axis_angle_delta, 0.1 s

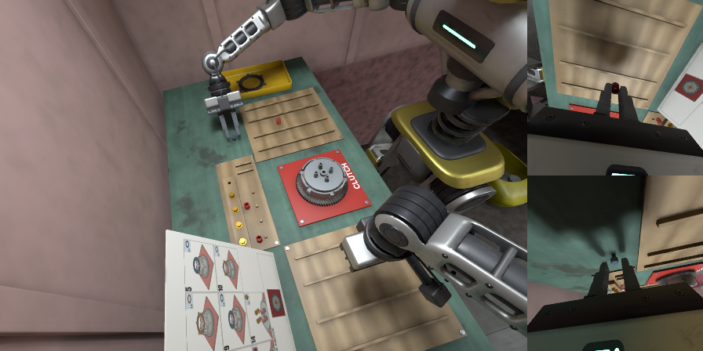R 511 -254 27, 0 59 -81, -100 0 0, 24. L 330 239 102, 0 0 -100, 100 0 0, 14. Base. Camera 505 312 599, -7 -54 -84, -96 26 -9

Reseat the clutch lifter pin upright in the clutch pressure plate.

right position: 0.0 0.3 0.2; rotation: -1.00 0.00 0.00 9.0
left gripper: 0.8
base: 0.0 0.0 0.0
